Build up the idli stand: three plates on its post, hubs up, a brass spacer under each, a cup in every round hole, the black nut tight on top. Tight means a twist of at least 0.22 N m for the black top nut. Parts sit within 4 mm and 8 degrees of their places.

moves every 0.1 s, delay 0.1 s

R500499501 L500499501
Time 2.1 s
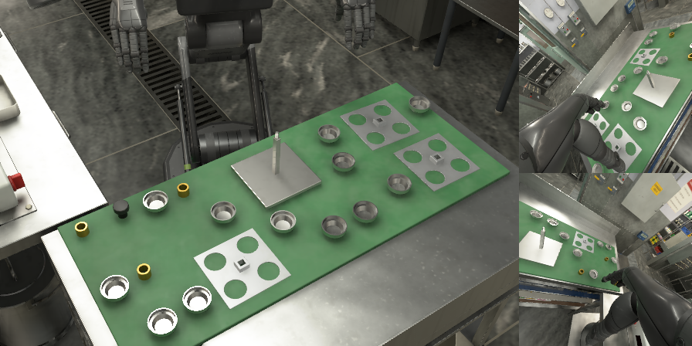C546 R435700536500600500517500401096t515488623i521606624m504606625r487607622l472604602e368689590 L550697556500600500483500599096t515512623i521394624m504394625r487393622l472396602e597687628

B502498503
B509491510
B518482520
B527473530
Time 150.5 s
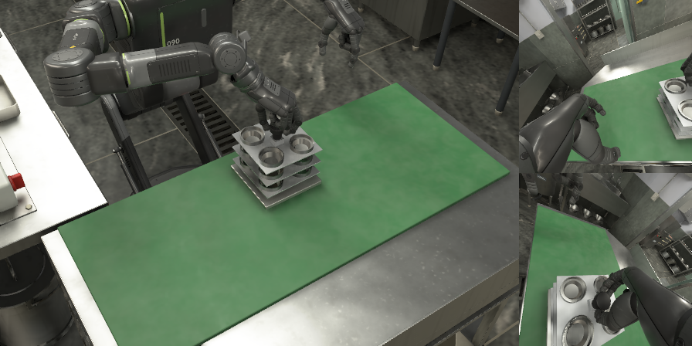C546 R511727505500600500599500487030t515524624i524570625m506568625r490540565l479539559e410682490 L547715555487598483421500561044t515494624i515413625m506457574r490460566l479461559e573691643

R499499500500503500500t501517495i499491498m500492497r500500497l501500497
R499499501500519500500t501516496m500492498r500500497
R499499501500536500500l500500498e512488505
R499499501500548500500r500500497l500500498
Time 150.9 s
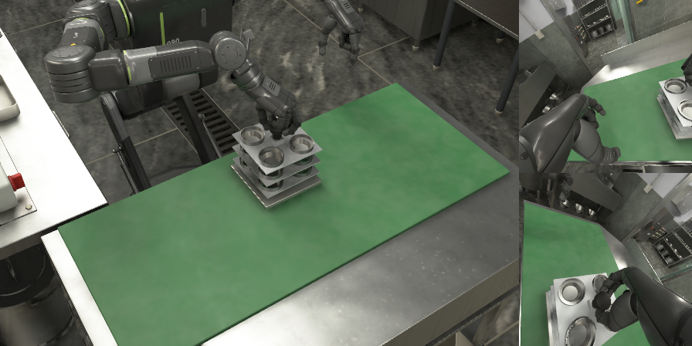C546 R511727505500600500596500471029t514525624i524569625m506568625r490540561l479540555e410681490 L547715555487598483421500561044t515494624i515413625m506457574r490460566l479462559e573691643

R499499500500554500500
R499499500499558500500r500501497l500501498
R499499500499560500500
R499499500499560501500e551484528
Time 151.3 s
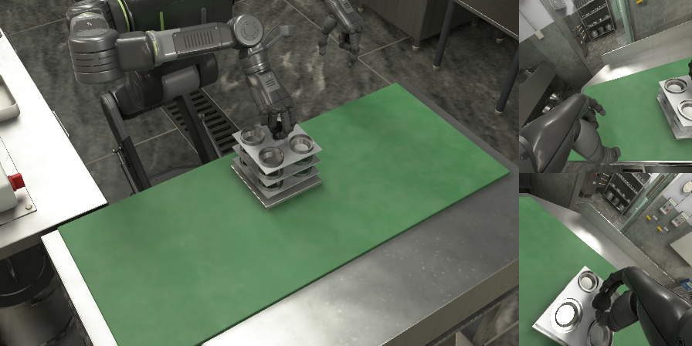C546 R511727505500600500550500414029t514525624i524568625m506568625r490541558l479540553e422674495 L547715555487598483421500561044t515494624i515413625m506457574r490460566l479461559e573691643

R499499500500561501500t503517496i499493499r500501498l500501498
R499498499500561501500e548504526
R499499499500560500500
R499499500500548500500t502509498i499497499m500496499
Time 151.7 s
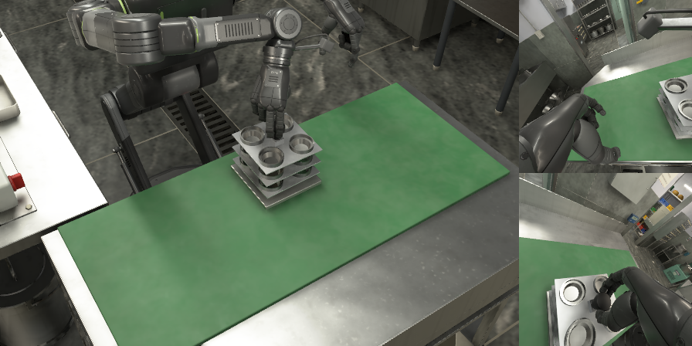C546 R511727505501600500460500408029t513524624i524568625m506568625r490542556l478541551e445673507 L547715555487598483421500561044t515494624i515413625m506457574r490460566l479461559e573691643

R499499500500527501500t501500500i500501500m500500499r500500501l500499501
R498499499500497501500t501499500m500501500
R499499499500467500500t501499500i500502500m500501500e481480495
R498499500500448500500t501499500i500503500m500502500e464473488
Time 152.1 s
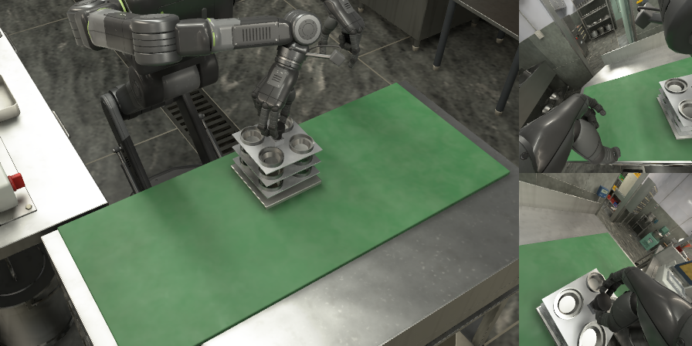C546 R511727505500600500449500414032t513522624i524569625m506569625r490542557l478540552e449674510 L548715555487598483421500561044t515494624i515413625m506457574r490460566l479461559e573691643

R497498501500441500500t500498500i500504500m500503500
R497499501501439500500t500497500m500504500
R498499500501440500500
R499500500500440500500t500499500m500502500r500500502l501500502
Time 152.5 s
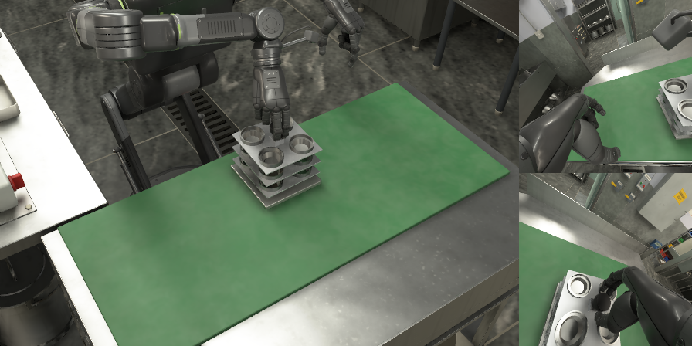C546 R511727505500600500527500404038t513520624i524573625m506573625r490542557l478540552e432667503 L547715555487598483421500561044t515494624i515413625m506457574r490460566l479462559e573691643

R499499501500440500500t501500500i500501500l501498503
R499499501500442500500t502506500i500495500m500495500r500499508l501499507
R499499500501446499500
R499499499501453499500i500495500m500495500e479523489
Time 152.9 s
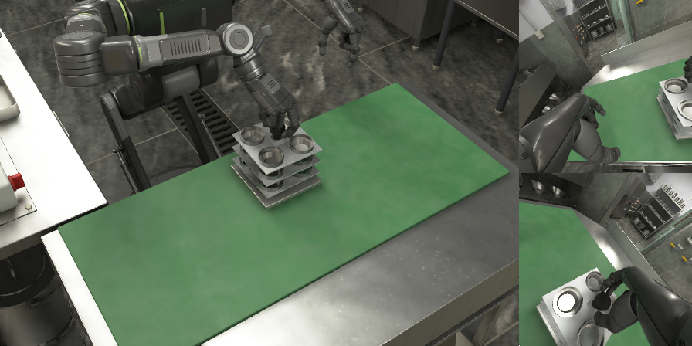C546 R511727505499600499592501461033t515523624i524570626m506570625r490541564l479539558e412677492 L547715555487598483421500561044t515494624i515413625m506457574r490460566l479461559e573691643

R499499499500470499500t500504500i500499500m500499500
R499499500500488499500t500506499i499496499m500498499
Rt500512497i499493498m500495498r500500497l500500498
Rt501517495i499491498m500492497
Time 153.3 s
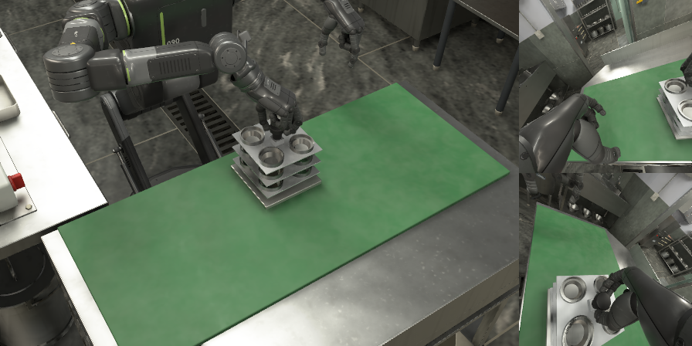C546 R511727505500600499599500487031t515524625i524569625m506569625r490541566l479539559e410680490 L547715555487598483421500561044t515494624i515413625m506457574r490460566l479461559e573691643

Rl501500497
R499498500501510500500t501514496m500493498r500500497l501501497
R499499500500528500500t500511498i499493499m500495499
R498499501500542500500r500500497l500500498e516483508
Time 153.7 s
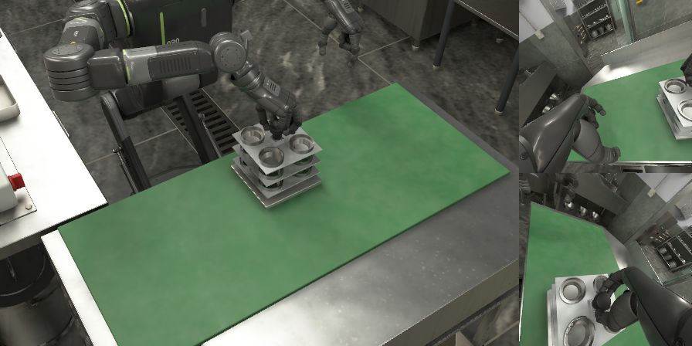C546 R511727505500600500597500478029t515525624i524568625m506568625r491541562l479540556e410680491 L547715555487598483421500561044t515494624i515413625m506457574r490460566l479462559e573691643

R499499501500551500500t501512498r499500497l500500498
R499499500500557500500t502513497l500500498
R499499500499560500500t503515497i499493498m500493498r500501497l500501498
R499499500499560500500t503517496i498492498r500501498l500501498
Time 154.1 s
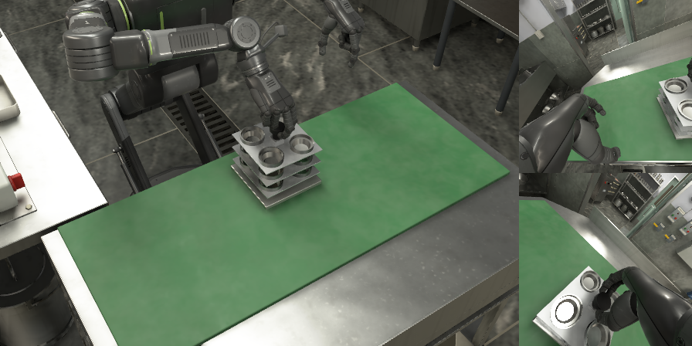C546 R511727505500600500559500419029t514524624i524568626m506568625r490541558l479540553e420672495 L547715555487598483421500561044t515494624i515413625m506457574r490460566l479461559e573691643

R499499500500561500500t504518495m499493497
R499499500500560500500r500501499l500501499e547494529
R499499500500560501500
R499498500500557501500t503514497i499494499m500495499e542514523
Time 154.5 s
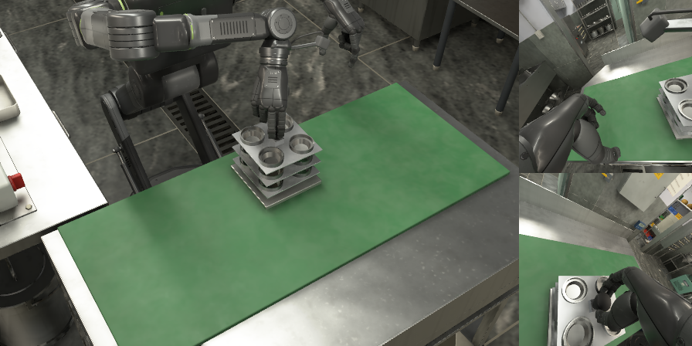C546 R511727505501600500480500402028t514524624i523568625m506567625r490542557l478541551e438669505 L547715555487598483421500561044t515494624i515413625m506457574r490460566l479461559e573691643

R498499500500537501500t501505500i500498500m500498500
R498499499500513500500t500499500i500501500m501500500r500499500l500499500
R498499499500481500500t500499500m500501500e488490496
R498499500501456500500t501499500i500502500m500502500e471480489
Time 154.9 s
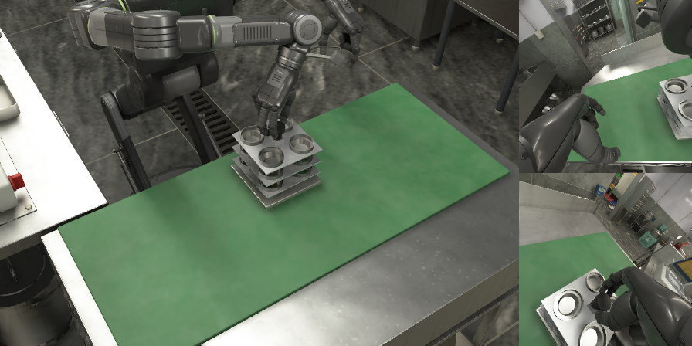C546 R511727505500600499449500414032t513522625i524569626m506569625r490541556l478541551e447671510 L548715555487598483421500561044t515494624i515413625m506457574r490460566l479461559e573691643

R498499500501443500500t500498500i500503500m500503500
R498499501500441500500t500497500i500505500m500504500r500500502l501500501e457499474
R498499501500439500500m500504500r500500504l501499503
R499499501500439500500t501499500r500499503
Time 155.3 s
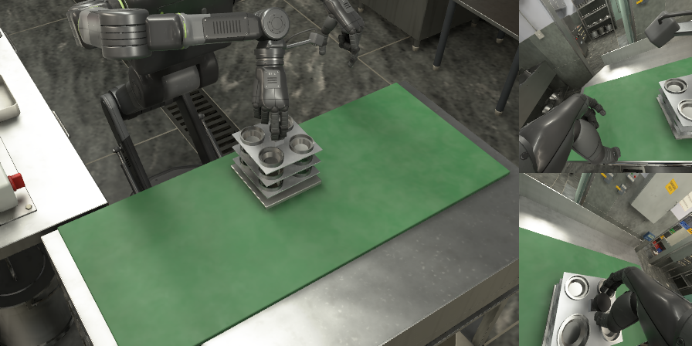C546 R511727505500600500516500401038t514520625i524573626m506572625r490541557l478541552e435667504 L547715555487598483421500561044t515494624i515413625m506457574r490460566l479461559e573691643

R499499500501439500500r500499506l500499506
R499499501501440500500t501505500i500496500m501497500r500500506l500499506
R498499500500444499500t501507500i500494500m501495500
R499499500500449499500i500494500m500495500
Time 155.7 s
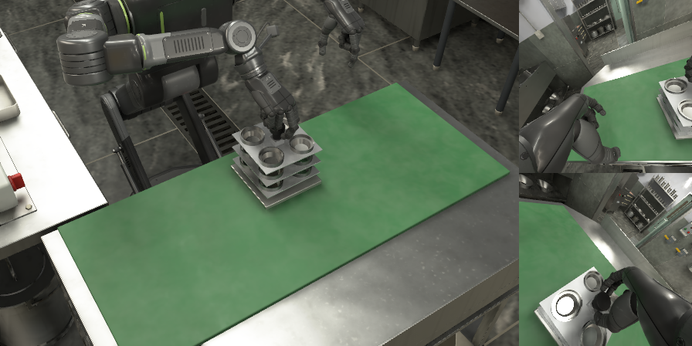C546 R511727505499600500584501446036t515521625i524572626m506572625r491540564l479539559e417674494 L547715555487598483421500561044t515494624i515413625m506457574r490460566l479461559e573691643

R499499500501462499500t500505500i500494500m500495500
R499499500501479499500t500502499i500497499m500499499
Rt500509498i499495499m500497499r500500499l500500499
Rt501516496i499493498m500494498r499500497l501500497
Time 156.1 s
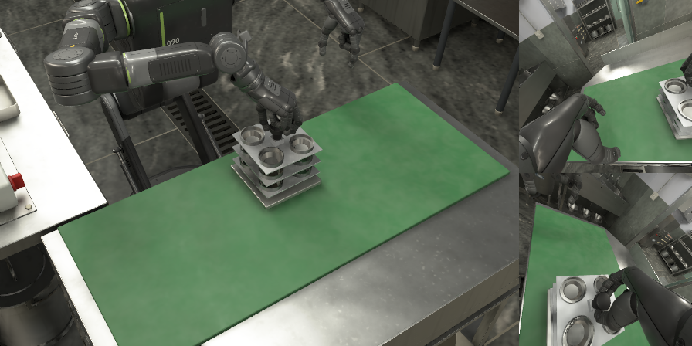C546 R511727505500600499599500487031t515523625i524569626m506569625r491541565l479539560e410682490 L547715555487598483421500561044t515494624i515413625m506457574r490460566l479461559e573691643

Rt501519495i499491498m500492498
R499499500500503499500i499490497r500500497l501501497
R499499500500519500500m500492497r500500497l501501497
R499499501500536500500e512488505
